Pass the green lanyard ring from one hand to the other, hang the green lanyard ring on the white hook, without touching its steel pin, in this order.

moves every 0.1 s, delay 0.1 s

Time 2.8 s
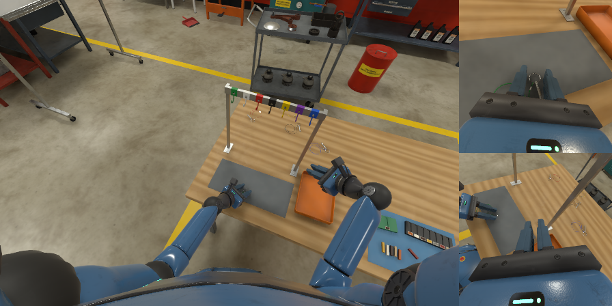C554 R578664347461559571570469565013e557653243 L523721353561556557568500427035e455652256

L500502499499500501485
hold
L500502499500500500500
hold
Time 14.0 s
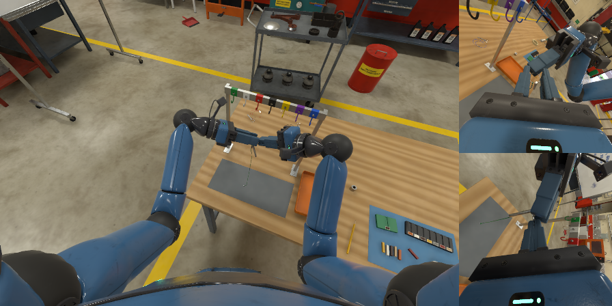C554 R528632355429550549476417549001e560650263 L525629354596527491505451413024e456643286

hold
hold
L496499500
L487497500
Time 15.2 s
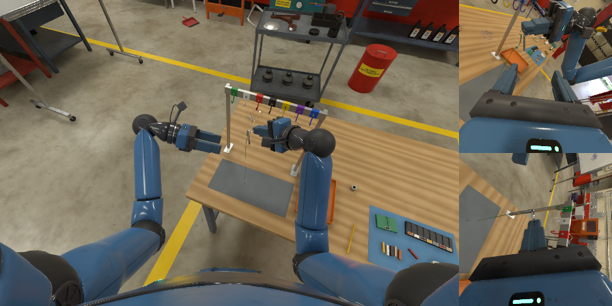C554 R525629365445552565481416551001e558650266 L495630349596526491506451413070e446645281

R491492528503515495500
R492493529503516495500
R493494530503516495500
R495494531503516496500
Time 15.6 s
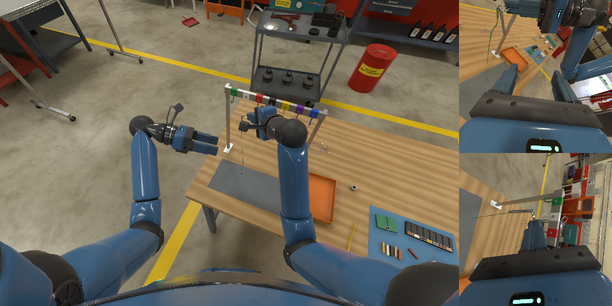C554 R520625379469552580487415550001e552648272 L493630348596526491505451413070e445645280

R498495529503514496500
R500498522502508497500
R502500514501503499500
R502500506
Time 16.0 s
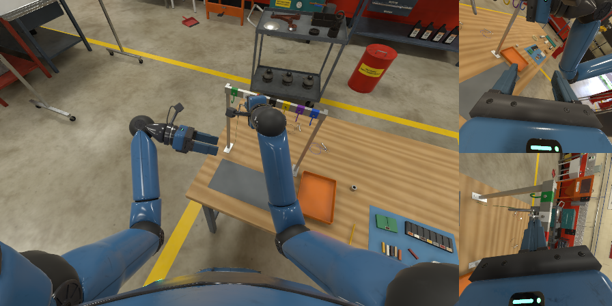C555 R519623390485550585491413549001e547644280 L493630348596526491505451413070e446645280

R501500501500501500500
hold
hold
hold
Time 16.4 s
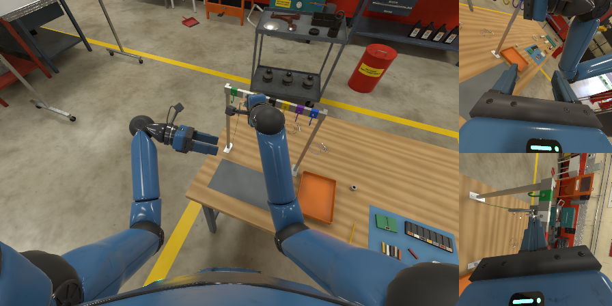C554 R519623391486550586492413549001e546644281 L493630348596526491505451413070e445645280

hold
hold
hold
hold
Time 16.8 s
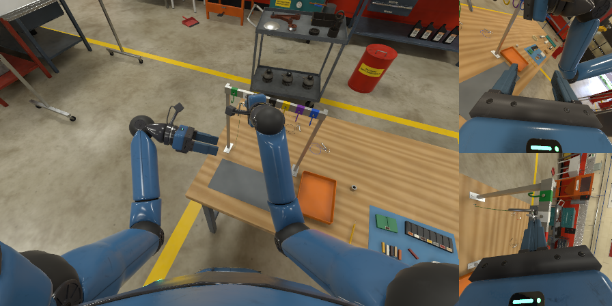C555 R519623391486550586492413549001e546644281 L493630348596526491505451413070e445645280

hold
hold
hold
hold
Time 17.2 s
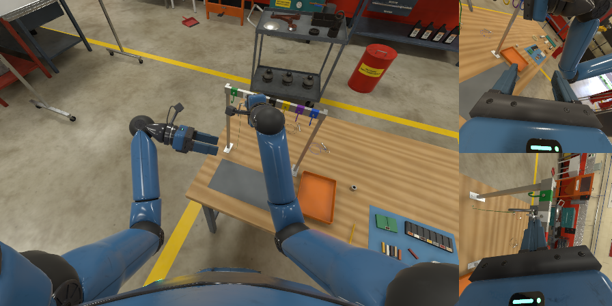C554 R519623391486550586492413549001e546644281 L493630348596526491505451413070e445645280

hold
hold
hold
hold
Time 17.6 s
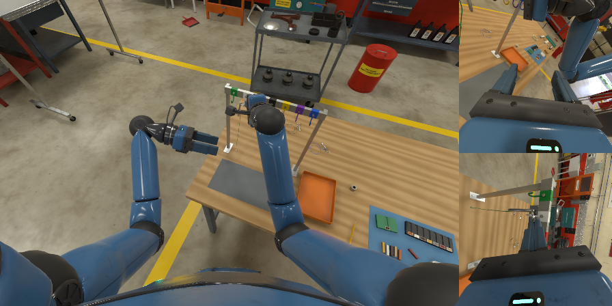C554 R519623391486550586492413549001e546644281 L493630348596526491505451413070e445645280

hold
hold
hold
hold
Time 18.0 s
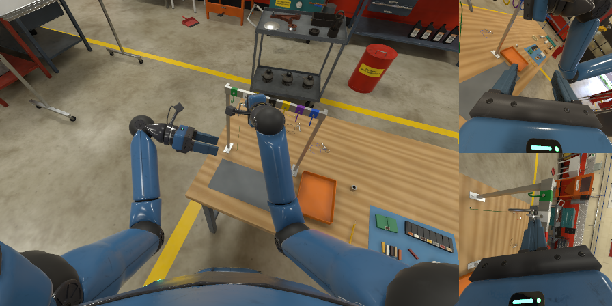C554 R519623391486550586492413549001e546644281 L493630348596526491505451413070e445645280

hold
hold
hold
hold
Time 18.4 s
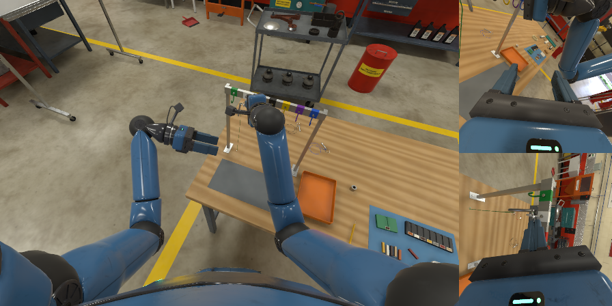C554 R519623391486550586492413549001e546644281 L493630348596526491505451413070e445645280

hold
R501501506
R502503512
R503506514
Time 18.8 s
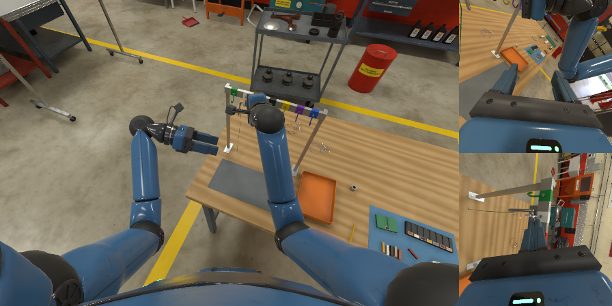C554 R519624393486550585492413549001e546643282 L493630348596526491505451413070e445645280

R502508512
R501510507
R501511503
R501510501
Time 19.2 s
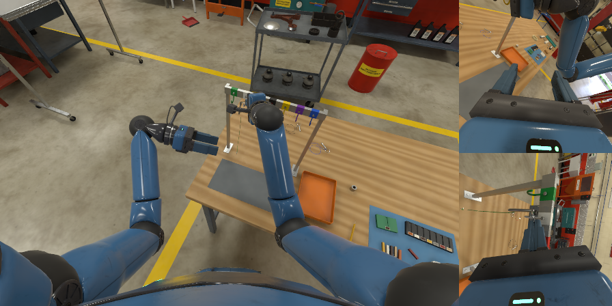C555 R520628397486550585492413549001e546643283 L493630348596526491505451413070e445645280

R500508500
R500504499
hold
R500500500
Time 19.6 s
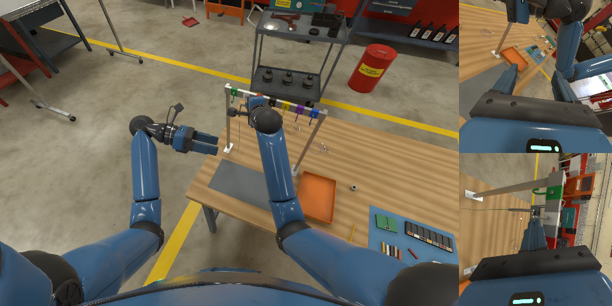C554 R520631398486550586492413549001e547643282 L493630348596526491505451413070e445645280

hold
hold
hold
hold
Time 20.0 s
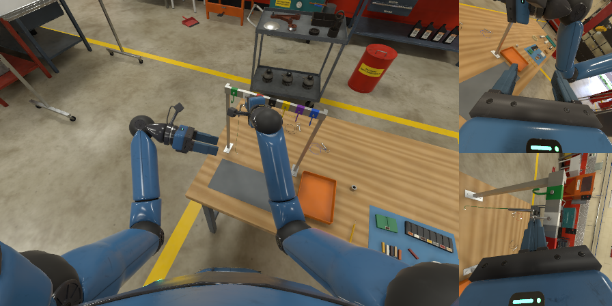C554 R520631398486550586492413549001e547643282 L493630348596526491505451413070e445645280

hold
hold
hold
hold
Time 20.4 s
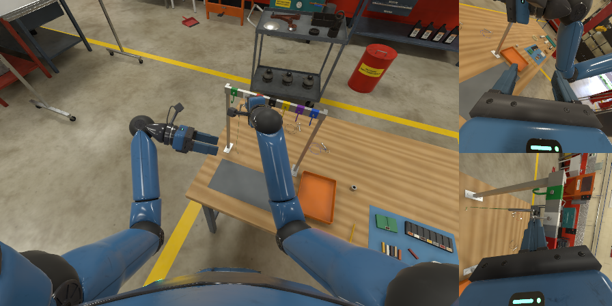C554 R520631398486550586492413549001e547643282 L493630348596526491505451413070e445645280

hold
hold
hold
hold
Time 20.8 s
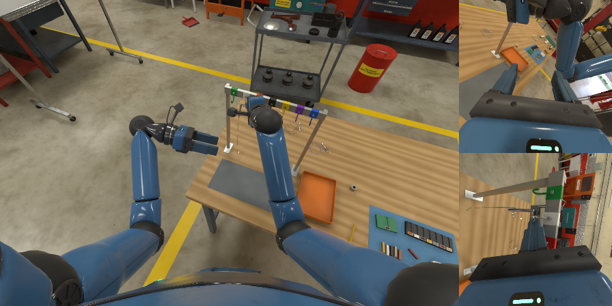C554 R520631398486550586492413549001e547643282 L493630348596526491505451413070e445645280

hold
hold
hold
R500500500500500500512
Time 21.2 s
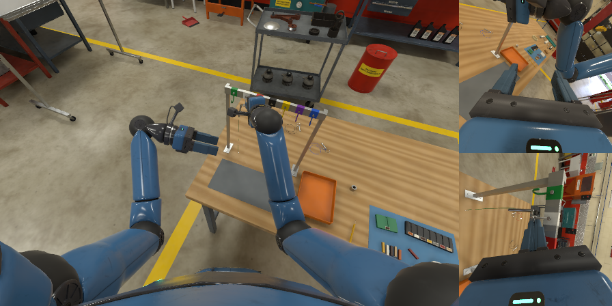C554 R520631398486550586492413549001e547643282 L493630348596526491505451413070e445645280

hold
hold
R500499499
hold
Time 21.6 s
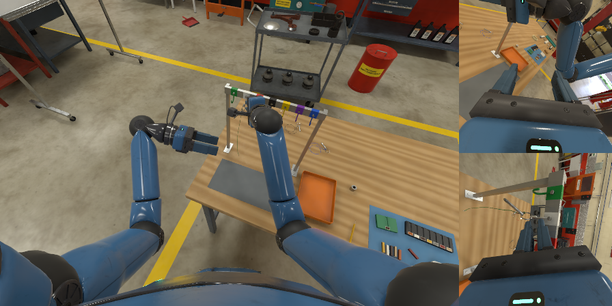C554 R520631398486550586492413549013e547643282 L493630348596526491505451413070e445645280

hold
R500499498
R499498491
R499496481500500500512
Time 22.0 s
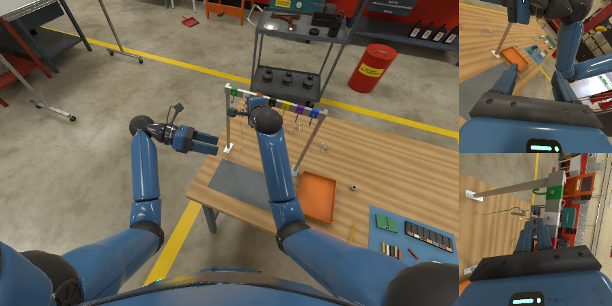C554 R520631397486550586492413549013e547643281 L493630348596526491505451413070e445645280

R499493470
R498490462500500500540
R498490458500500500540
R498491459500500500540
